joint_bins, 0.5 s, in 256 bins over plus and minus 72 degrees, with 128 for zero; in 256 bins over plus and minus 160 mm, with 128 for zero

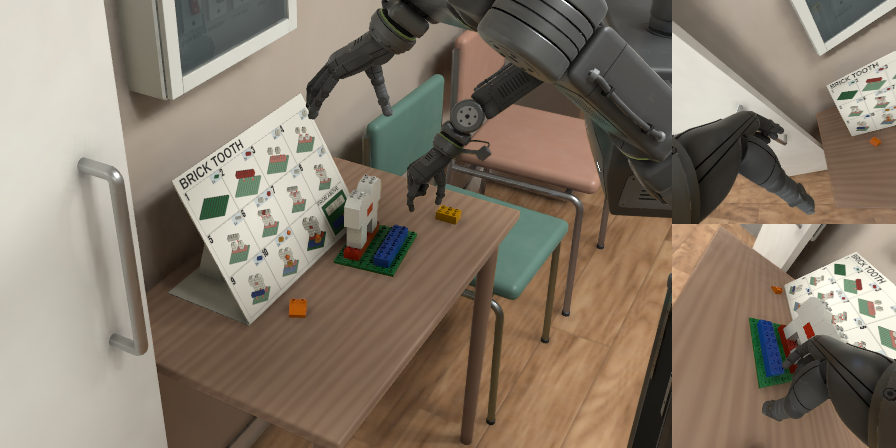R joints -26 71 -14 96 93 -21 -43, 352 -417 79, -1 -1 -100, 86 51 -1, 33, tips 12 8 105, 13 70 105, 6 37 62, -8 34 55, -18 33 50. L joints 138 28 -116 117 90 -67 86, 472 53 518, 0 0 -100, -100 0 0, 81, tips 13 10 103, 18 -89 104, 3 -90 105, -11 -90 102, -24 -88 86. Torso joints 813. Base. Camera 387 1161 1058, 8 -83 -55, -100 -10 0

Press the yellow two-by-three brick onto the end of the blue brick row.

147 114 132 85 148 66 39 103 128 128 128 128 128 128 128 128 128 128 128 128 128 128 128 128 128 128 128 128 128 128 255 128 128 128 128 128 128 128 128 128 128 128 128 128 128 128 128 128 128 128
